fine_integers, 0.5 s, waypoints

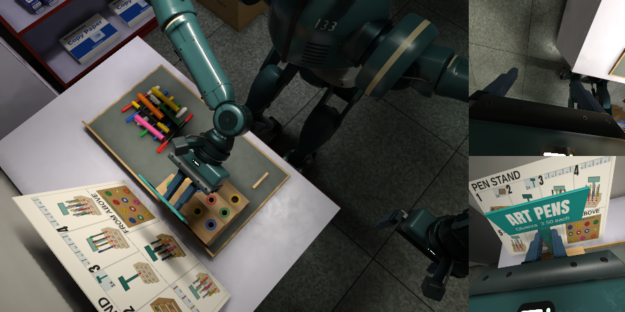R 601 81 217, 86 0 -51, 0 -100 0, 19. L 337 473 188, 0 0 -100, 0 -100 0, 110. Base. Camera 598 267 824, -24 -25 -94, -70 72 -2
60088,8073,21654,27286,-10,15488,1874,33738,47347,18806,-31408,-33,-23,11000,0,0,0

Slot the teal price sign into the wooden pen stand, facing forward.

59857,8074,20373,26854,-620,15727,0,33734,47333,18829,-31405,-32,-17,11000,-12,-12,0
